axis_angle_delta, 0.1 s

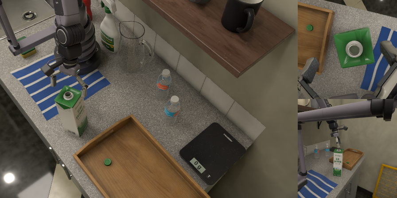R 301 -206 260, 15 -30 -94, -88 -47 1, 92. Camera 815 -408 1031, -36 41 -83, 66 75 8

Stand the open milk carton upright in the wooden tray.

position: -0.9 0.0 -0.1; rotation: 0.02 -0.38 -0.92 2.0
